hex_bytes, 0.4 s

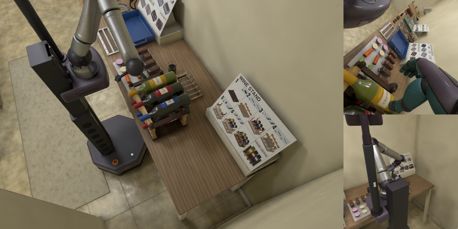R -175 922 780, 27 94 21, -43 -8 90, 75, tips 15 2 124, 21 92 125, 4 92 126, -12 93 122, -28 94 107. Base. Camera 1255, -2 87 49, 100 2 0

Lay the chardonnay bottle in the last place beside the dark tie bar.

8327FA7DA80080080036E800800800800800800800800800800800800800800800800800800
